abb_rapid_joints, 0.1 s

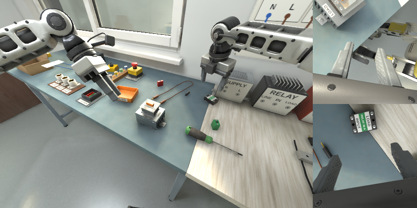R joints 101 25 -96 67 -93 92 -91, 581 -189 127, 14 -16 -98, -75 -66 0, 80. L joints 89 58 -74 104 122 -88 -22, 397 171 176, -16 -53 -83, -92 -23 33, 36. Torso joints 376. Base. Head 6 42. Camera 123 9 396, 74 8 -67, 11 -99 0
T_ROB_R: MoveAbsJ [100.5,25.2,-96.4,66.8,-92.5,92.1,-90.9], vmax, fine, tool0;
T_ROB_R: g_MoveTo 80.0;
T_ROB_L: MoveAbsJ [89.2,58.4,-73.7,103.7,122.4,-88.1,-21.8], vmax, fine, tool0;
T_ROB_L: g_MoveTo 35.9;
Set_torso [376.2];
Set_base [0.0,0.0,0.0];
Set_head [6.2,42.0];

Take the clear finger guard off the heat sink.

T_ROB_R: MoveAbsJ [100.3,25.3,-96.4,66.9,-92.6,91.9,-90.9], vmax, fine, tool0;
T_ROB_L: MoveAbsJ [98.5,48.7,-84.5,100.6,122.0,-86.1,-30.2], vmax, fine, tool0;
Set_torso [378.0];
